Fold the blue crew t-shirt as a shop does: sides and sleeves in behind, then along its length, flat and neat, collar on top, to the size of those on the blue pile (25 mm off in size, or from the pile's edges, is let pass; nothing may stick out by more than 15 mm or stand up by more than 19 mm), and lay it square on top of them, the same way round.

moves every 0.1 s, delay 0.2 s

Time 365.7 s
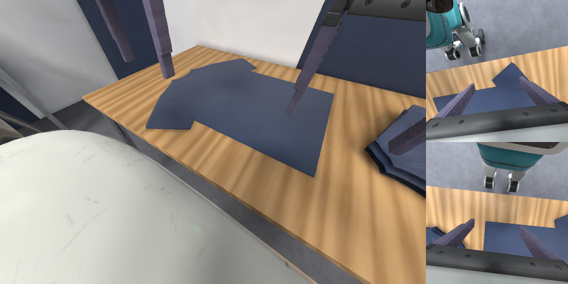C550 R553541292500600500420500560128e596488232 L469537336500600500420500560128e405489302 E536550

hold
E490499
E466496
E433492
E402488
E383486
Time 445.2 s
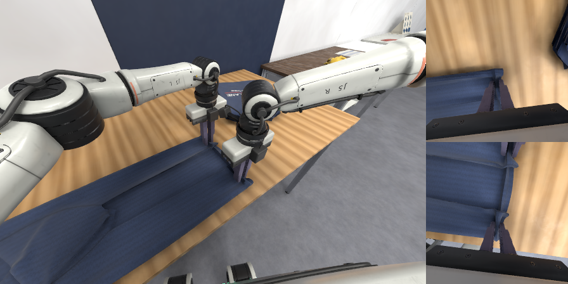C545 R527603313500600500583500555013e597511301 L501603353500600501583499555014e450531297 E492545

hold
hold
hold
R500503500499500500496 L500504500499500500495
hold
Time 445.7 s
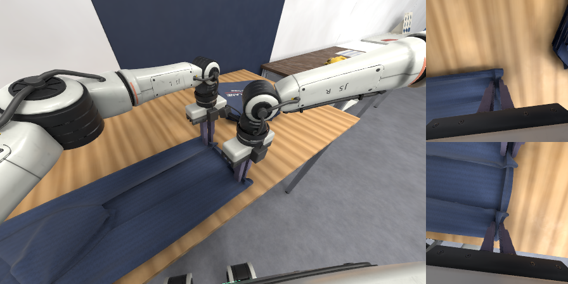C545 R527603313500600501583500555012e597510301 L501603353500600501583499555014e450531297 E492545

R500503499500500500497
L500503500
L500503500500500500497
hold
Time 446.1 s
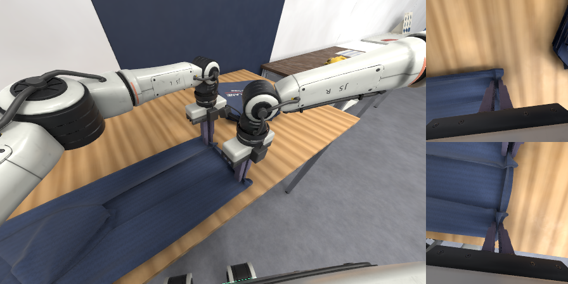C545 R527603313500600501583500555009e597510301 L501603353500600500583500555010e451531297 E492545

R500503500499500500497 L500504500500500500497
hold
L500504500499500501497
hold
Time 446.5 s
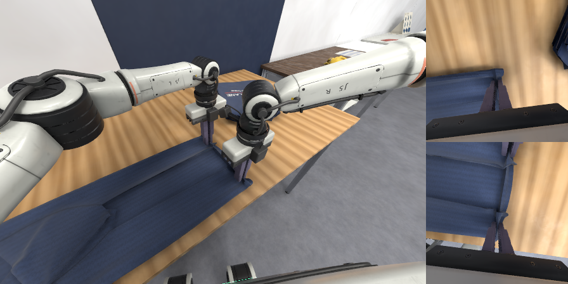C545 R527603313500600500583500555008e597511301 L500603353501600500583499556008e450531297 E492545

L500504500500500500500
hold
hold
hold
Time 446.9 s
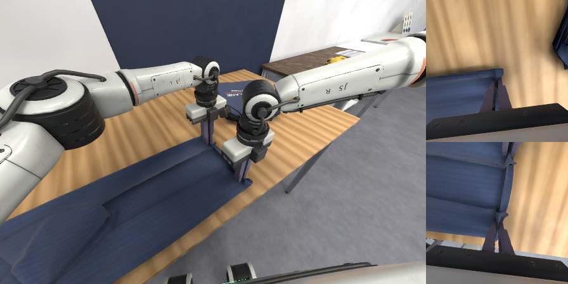C545 R527603313500600500583500555008e597511301 L501603353500600500583500556008e450531297 E492545

R500497499 L500499499
R499491499499500500500 L499493499499501501500
R498487499 L498488499
R498485499499501501500 L498485498
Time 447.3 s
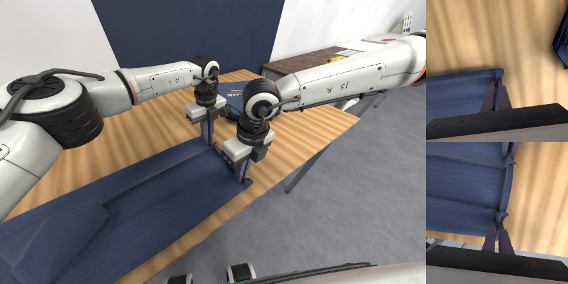C545 R527601313500600500583500556008e597510300 L500601352500600500583500555008e450530297 E492545

R497483498 L497483498
R497482497499500501500 L497482498
R495480497499500501500 L496480497
R494479497499500501500 L494479496
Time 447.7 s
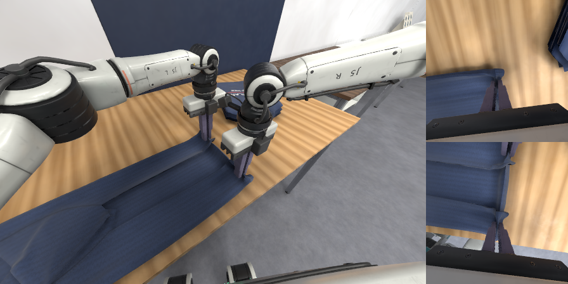C545 R525594312498600498583502555008e598507299 L499594352499600500584501555008e449526296 E492545

R493478495499500501500 L493478495
R492477494499500502500 L492477494
R491476494498500502500 L490475494
R490475493498500502500e497489495 L489475493
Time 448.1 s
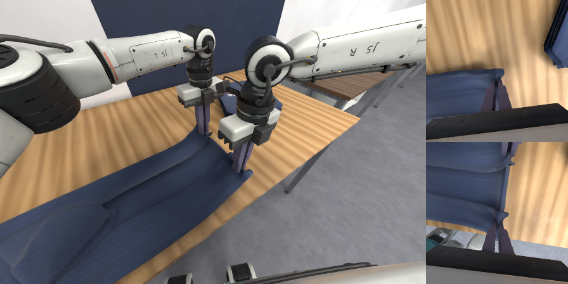C545 R522584310496600497583505555008e598504297 L496584350499600500584501555008e445521295 E492545

R487474492498500503500e496488495 L488475491
R486474491498500503500 L487474490
R485475489498500503500 L484474490
R483475488498500503500 L483475489
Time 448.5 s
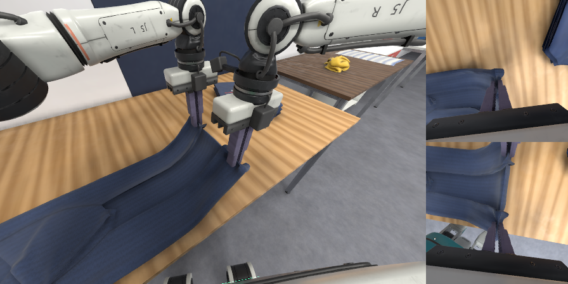C545 R517572307492600494583510555008e596499295 L491572346499600500584501555008e439514293 E492545

R481475488497500503500 L481475487501500499500
R480475487497500503500 L480475486502500497500
R478476485498500504500 L478476485502500496500
R477478484498500504500 L477477485502500496500
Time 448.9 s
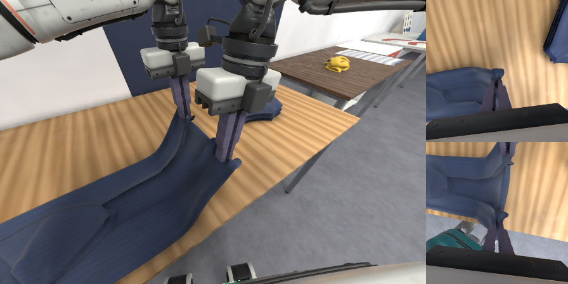C545 R509561301487599491582516555008e591496295 L482561341502600502584498555008e427509289 E492545

R476479484498500503500 L476479484502500496500
R475480484498500503500 L475481483502500496500
R474482483497500503500e482489497 L474483482502500496500
R474484483497500503500 L474483483502500496500
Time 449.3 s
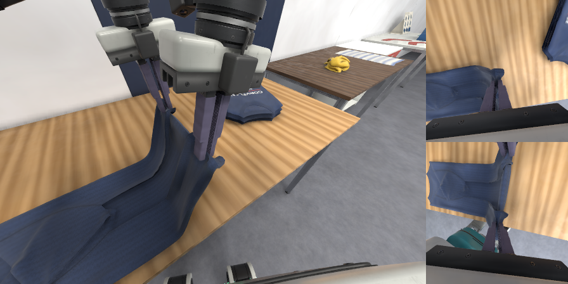C545 R498551294482598488581521554008e584491294 L471552333508599506583490555008e412506282 E492545

R473486482498500503500 L474485483502500496500
R473488482499500503500 L474488482503500496500
R474490482499501502500 L474490482503500495500
R474491482499500502500 L474491482502500495500
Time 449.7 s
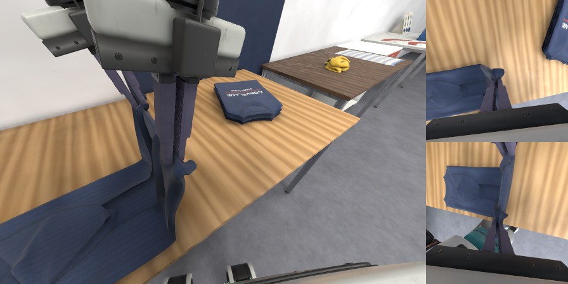C545 R486545286479597485580526553008e575487293 L460545326515598510582482554008e398507272 E492545

R475493484499500502500 L475493483502500495500
R476494484499500502500 L476495484503500496500
R476496484 L477496484503500496500
R477498485499500501500 L478497485502500496500
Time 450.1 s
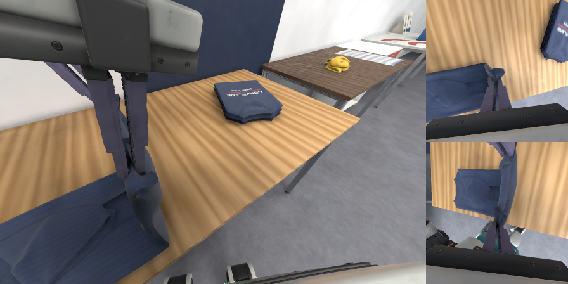C545 R475541279476596484580528553008e565484291 L448542318522596515580473553008e386511261 E492545

R479499486 L479499486502500496500
R480499487499500502500 L480501487502501497500
R481500487 L481501487502500497500
R484501488499500502500 L483501488501500497500
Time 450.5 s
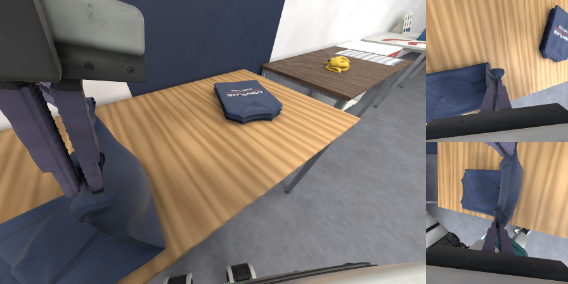C545 R465541272475595483579530553008e556483289 L439541312528594519579466552008e378516250 E492545

R485502490 L485501490501500497500
R486502491499500501500 L487501491502500498500
R488502492 L488502492502500498500
R490501493 L490502493501500498500
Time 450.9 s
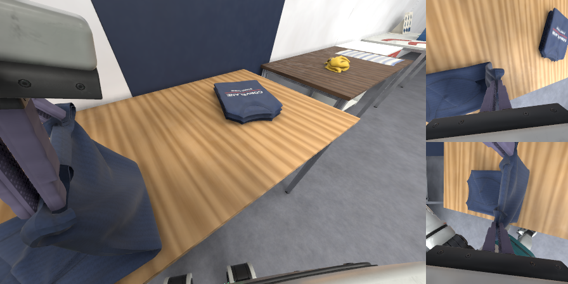C545 R458542268474595482579532553008e550483288 L432542307532592521577462551007e373521242 E492545

R494501496 L494501496
R498501499500500501500
hold
R501499500
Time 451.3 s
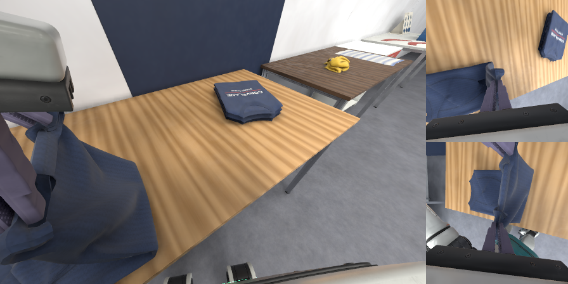C545 R455542266473595482579532552008e548483287 L429542305533592522576460551007e372523238 E492545

hold
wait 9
L501500501 B500500501
R500500501 B500500502
R500500501499501500500 B500500503
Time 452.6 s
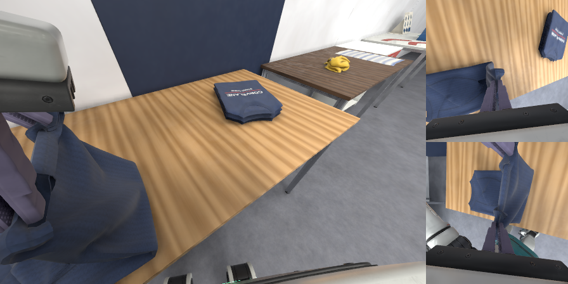C545 R455542266473595482579532552008e548483287 L429542305533592522576460551007e372523239 E492545

R501500501 L501500501500501500500 B500500503
R501500501e502497497 L502500502 B500500504
R501500501500501500500e502497496 L502500502e501497499 B500500506
R501500501e502499499 L502500502500501499500 B500500507
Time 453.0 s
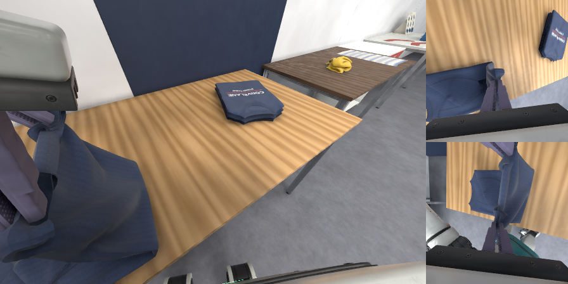C545 R456542266473594481579533551008e548483287 L430542306533592522577460550007e372522239 E492545

R502500502500501500500 L503499503 B500500508
R503500503500501500500 L504500504500501500500 B500500508
R503500503500502500500 L505500504 B500500509
R503500503 L506500504501502500500 B500500510
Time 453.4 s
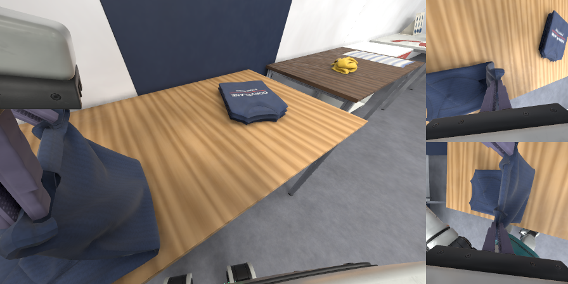C545 R456542267473595482580533550008e550482287 L431542307534592521577460549007e373521240 E492545

R503500503500502500500 L506500505501502500500 B500500512
R504500504500502500500 L506500506500502500500 B500500513
R504500504500502500500 L507500506500502500500 B500500513
R504500504500503500500 L509500506500503500500 B500500513
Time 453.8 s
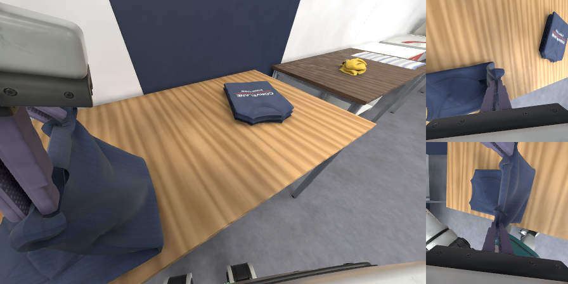C545 R458542268472595483582533548008e551482287 L434542309535592521579460546007e374520243 E492545

R505499504500503500500 L509500507500503500500 B500500515
R505499505500502500500 L509499507500503500500 B500500516
R505500505500503500500 L509500507500503500500 B500500516
R506501505500503500500 L511500507500503499500 B500500517
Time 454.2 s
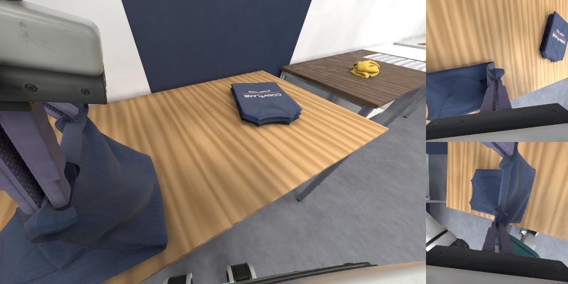C545 R460542270472595484583532545008e554482287 L438542312535592519581460543007e376519247 E492545

R507500505500503500500 L511500507501503499500 B500500518
R507500505500503500500 L511500508501503500500 B500500519
R507500505500504500500 L512500508500503500500 B500500519
R507500506500504500500 L514500508500504500500 B500500519
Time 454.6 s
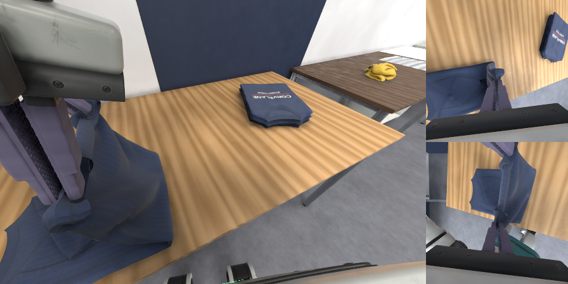C545 R463542273471595486585532541008e558481287 L442542315536591517583460539007e378518252 E492545

R508499506500504500500 L514499508500504500500 B500500520
R508500506500504500500 L514499509500504500500 B500500521
R508500505500504500500 L514500508500504500500 B500500522
R509500506500504500500 L515500508501504500500 B500500522
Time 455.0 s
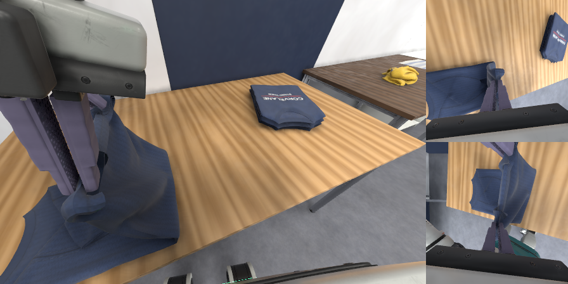C545 R466542275470595488588532535008e562481287 L449542319537592515585460534007e382516258 E492545

R509500506500504500500 L516500508501504500500 B500500522
R509500505500504500500 L516500509500504499500 B500500523
R510500505500504500500 L516500508500504499500 B500500523
R510500506500505500500 L517500508500504500500 B500500523
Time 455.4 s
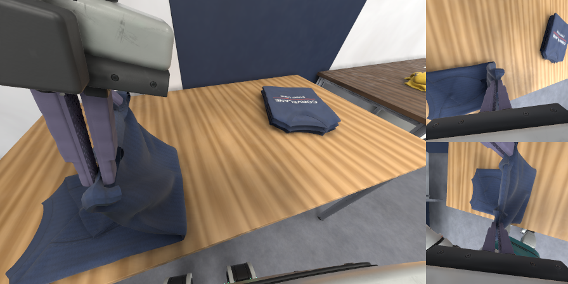C545 R470542278469595489590532530008e566480287 L456542323538592512587460528007e386515263 E492545

R510499506500505500500 L518500508500504500500 B500500524
R511500505500505500500 L518500508500505500500 B500500524
R510500505500505500500 L518500507501505500500e513494511 B500500524
R511500505500504500500 L519500507501505500500 B500500524
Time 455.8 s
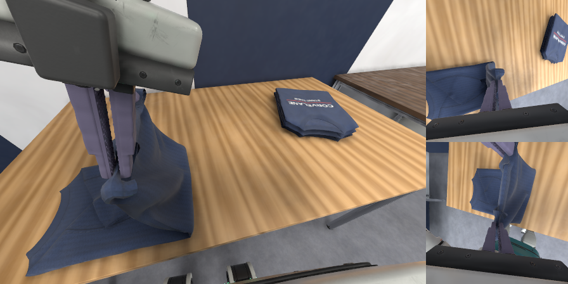C545 R475542280468595492592533522008e572480286 L463542326539592509589460522007e392513270 E492545

R511500505500504500500 L519499506500504499500 B500500525
R511500505500505500500 L519500506500504499500 B500500525
R511500505500505500500 L519500506500505500500 B500500525
R512499505500505500500 L519500506500505500500 B500500524
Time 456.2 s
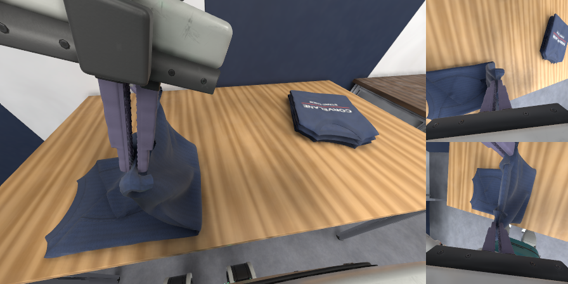C545 R480542282468595494593533516008e577480285 L472542329540591507590459516007e398512275 E492545

R512500504500505500500 L520500506500505500500 B500500524
R512500504500505500500 L520500505500505500500 B500500524
R512500504500505500500 L520500504501505500500 B500500524
R512500504500505500500 L519500504501504500500 B500500524
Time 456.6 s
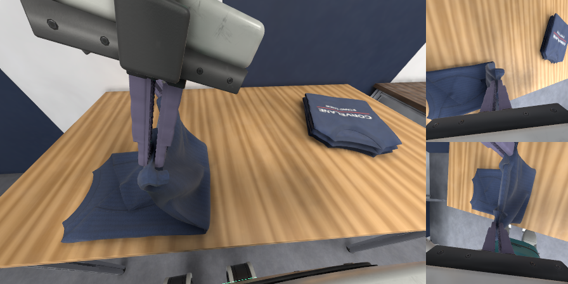C545 R485542284468595497594533509008e582480283 L481542331540592503591460508007e406511280 E492545

R511500503500504500500 L519500504500504500500 B500500524
R511500503500505500500 L519500504500505499500 B500500524
R512500502500505500500 L520500503500505499500 B500500523
R512500502500505500500 L520499502500505500500 B500500523
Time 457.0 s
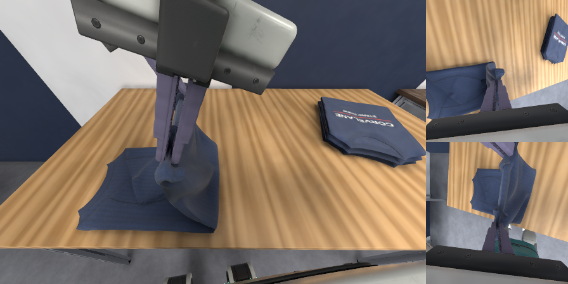C545 R490542286467594499594533502008e587480281 L489542333540592501592460501007e413510284 E492545

R512500503500505500500 L520499502500505500500 B500500523
R511500502500504499500e509498493 L519500502500504500500 B500500522
R511499502500504499500 L518501502500504500500 B500500521
R511499501500504500500 L518500502501504500500 B500500521
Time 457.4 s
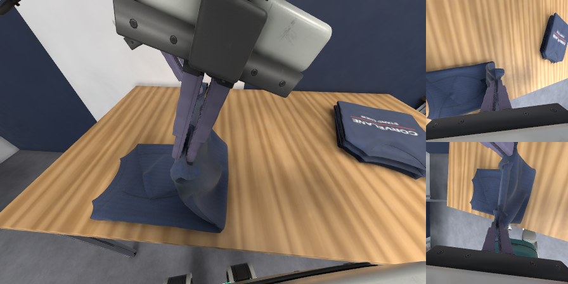C545 R496542287468595502594532495008e592480278 L498542334540592497591460495007e421509287 E492545

R511501501500504500500 L518500501501504499500 B500500521
R510500502500504500500 L518499500500504499500 B500500520
R510500501500504500500 L517500500500504500500 B500500519
R511500501500504500500 L517500500500504500500 B500500519
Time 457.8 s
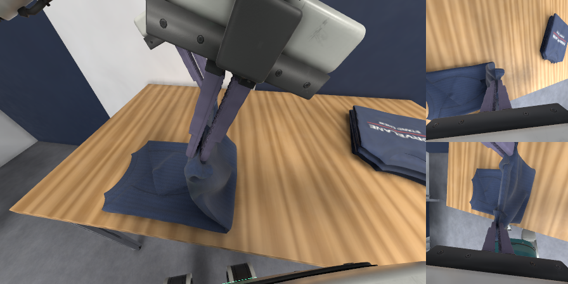C545 R500542287468595504594532489008e597481276 L506542334540591495591459489007e429509289 E492545

R510500500500504500500 L516500500500504500500 B500500519
R509500500500504500500 L515500500500504500500 B500500518
R509500500500504500500 L515500499500503500500 B500500516
R509499500500504500500 L515500499500503500500 B500500515
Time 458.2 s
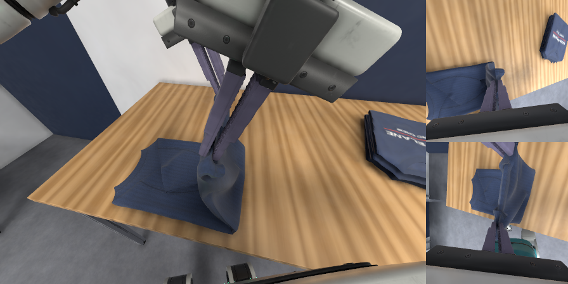C545 R505542287468595506593532483008e601481274 L513542334540592493590460483007e437509291 E492545

R508500500500503500500 L514500499500503500500 B500500515
R508500500499503500500 L513500499500503500500 B500500515
R508500500500503500500 L513500499500503499500 B500500514
R507500500500503500500 L512500499500503499500 B500500512
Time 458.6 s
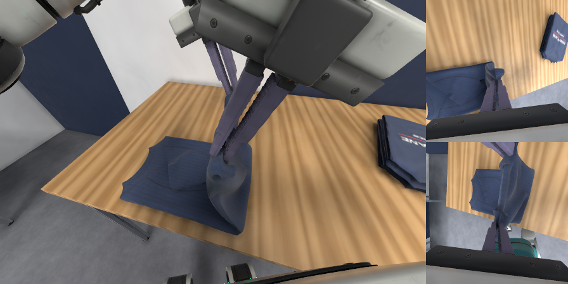C545 R509542287468595507592532478008e604483272 L520542334539592490589460479007e444509291 E492545

R506500500500503500500 L511500499501503500500 B500500511
R506500500500503500500 L511500499501503500500 B500500511
R506500499 L509499498500502500500 B500500510
R506500499500502500500 L508499498500502500500 B500500509
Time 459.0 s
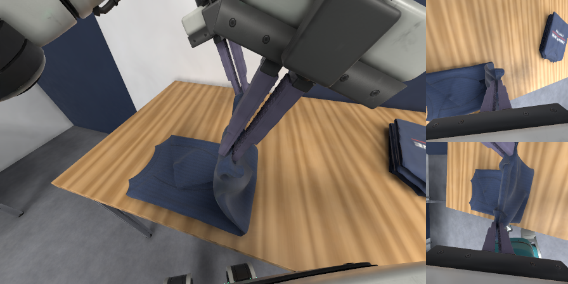C545 R512542287469595509591532474008e607483270 L525542333539592489588460474007e449509291 E492545

R505499500500502500500 L508500499500502500500 B500500508
R504500500500502500500 L508500499 B500500507
R504500500 L507500499500501500500 B500500506
R504500499500501500500 L506500499500502500500 B500500505
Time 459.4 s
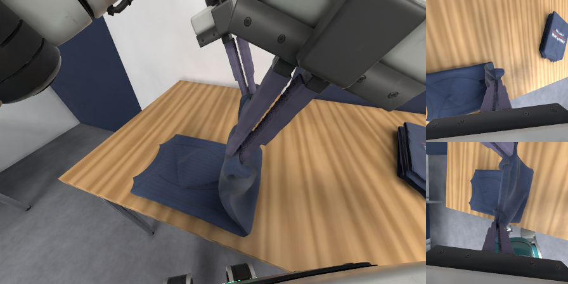C545 R514542287469595510590532471008e609484269 L528542332538592488587460472007e454508291 E492545

R503500499500502500500 L505500499 B500500504
R502500500 L504500499500501500500 B500500503
R502500500 L503499500 B500500502
R502500500 L503500500
